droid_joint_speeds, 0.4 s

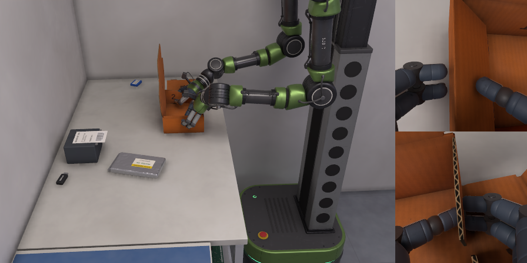R joints -8 -14 95 54 -35 52, 543 -135 15, 80 -10 -60, -12 -99 0, 0, tips 0 -6 127, 12 8 131, -12 8 130. L joints -4 -14 107 54 -66 65, 497 94 54, 60 -17 -78, -10 -99 14, 28, tips 0 24 128, 12 -22 129, -12 -21 130. Torso joints 688. Base. Camera 475 1486 892, -2 -84 -54, -100 3 -2

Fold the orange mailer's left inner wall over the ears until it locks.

[0.00, 0.00, 0.00, 0.00, 0.00, 0.00, 1.00, 0.000, 0.000, 0.000, 0.000, 0.000, 0.000, 0.000, 0.000, 0.000, -0.02, 0.07, -0.34, 0.13, 0.25, -0.34, 0.81, 0.000, -0.003, 0.001, 0.000, 0.002, 0.000, 0.000, 0.000, 0.000, 0.000, 0.000, 0.000, 0.000]
